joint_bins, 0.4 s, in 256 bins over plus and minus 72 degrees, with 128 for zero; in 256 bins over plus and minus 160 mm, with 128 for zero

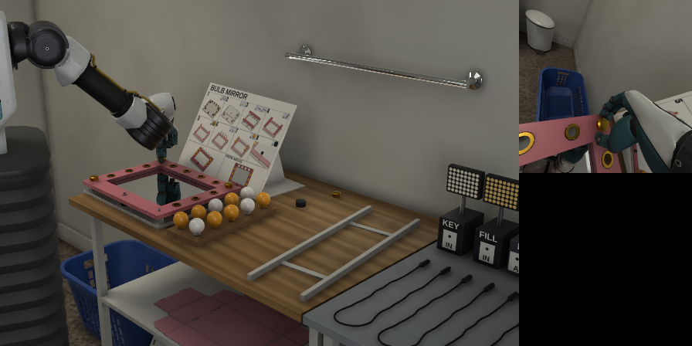R joints 2 46 85 38 -52 14, 449 -534 59, 0 1 -100, 97 -25 0, 31, tips 15 24 124, 24 70 125, 6 70 125, -10 40 66, -22 39 59. Torso joints 399. Base. Camera -1706 -84 779, 88 -32 -34, -35 -94 -1

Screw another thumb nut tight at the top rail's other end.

128 128 128 128 128 128 53 128 130 128 128 125 128 128 125 128 128 128 128 128 128 128 128 128 128 128
